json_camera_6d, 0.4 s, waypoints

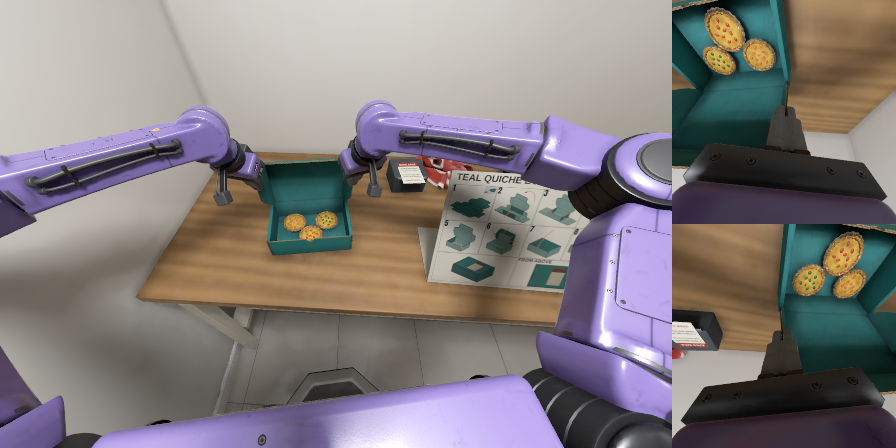R 42 -120 598, -16 24 96, -92 30 -23, 2. L -205 -105 585, 10 23 97, -97 -18 14, 2. Base. Camera 583, 0 -63 -78
{"right": {"position": [0.042, -0.120, 0.598], "rotation": [0.343, 0.923, -0.176, -0.925, 0.299, -0.234], "gripper": 0.002}, "left": {"position": [-0.205, -0.105, 0.585], "rotation": [-0.209, 0.957, -0.201, -0.973, -0.183, 0.143], "gripper": 0.002}, "base": [0.000, 0.000, 0.000]}

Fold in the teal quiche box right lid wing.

{"right": {"position": [0.021, -0.099, 0.592], "rotation": [-0.027, 0.996, -0.089, -1.000, -0.026, 0.013], "gripper": 0.000}, "left": {"position": [-0.181, -0.087, 0.581], "rotation": [0.161, 0.984, -0.078, -0.983, 0.152, -0.103], "gripper": 0.000}, "base": [0.000, 0.000, 0.000]}
